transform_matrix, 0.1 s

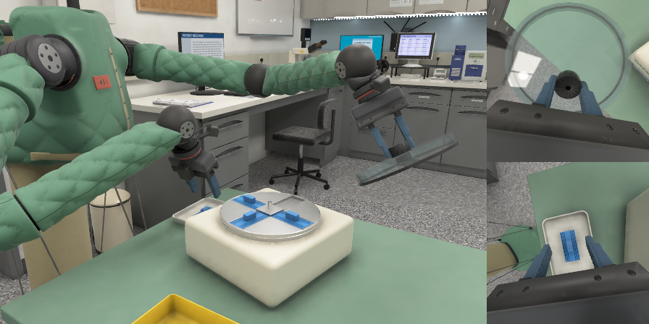R 546 -257 77, 16 42 -90, 94 -35 0, 62. L 996 -277 218, 48 -27 -83, -87 -6 -49, 40. Camera 829 -1127 441, -20 93 -30, 98 20 0
right matrix: 0.315 0.936 0.159 0.546 0.838 -0.353 0.416 -0.257 0.445 0.002 -0.895 0.077; gripper: 0.062
left matrix: -0.081 -0.871 0.484 0.996 -0.960 -0.062 -0.273 -0.277 0.268 -0.487 -0.831 0.218; gripper: 0.040

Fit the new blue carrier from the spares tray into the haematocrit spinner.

right matrix: 0.315 0.936 0.159 0.545 0.838 -0.353 0.416 -0.258 0.445 0.003 -0.895 0.060; gripper: 0.033
left matrix: -0.082 -0.871 0.484 0.996 -0.960 -0.062 -0.274 -0.277 0.269 -0.487 -0.831 0.219; gripper: 0.001
